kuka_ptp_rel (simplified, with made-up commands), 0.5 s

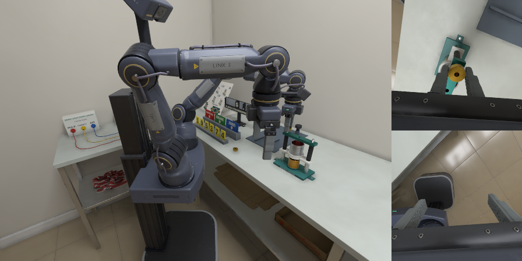R joints 18 -2 17 92 -19 89 0, 364 -317 314, 0 0 -100, 0 -100 0, 110. L joints -28 52 -8 53 -12 83 166, 579 21 200, 0 0 -100, 63 77 0, 29. Torso joints 522. Base. Camera 226 -788 588, -9 90 -43, 100 7 -6

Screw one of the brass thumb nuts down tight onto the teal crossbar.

L: PTP_REL {A1 2.96, A2 -0.26, A3 6.43, A4 1.19, A5 -5.01, A6 -0.58, A7 -34.41}
L: GRIP(24.0)
